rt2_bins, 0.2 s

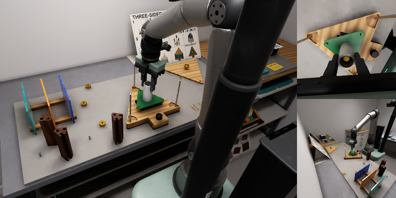R 413 -8 137, 0 0 -100, -94 -34 0, 36. Base. Camera -210 366 660, 66 -40 -63, -48 -88 6

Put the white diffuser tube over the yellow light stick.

0 128 128 128 127 129 128 143 128 128 128
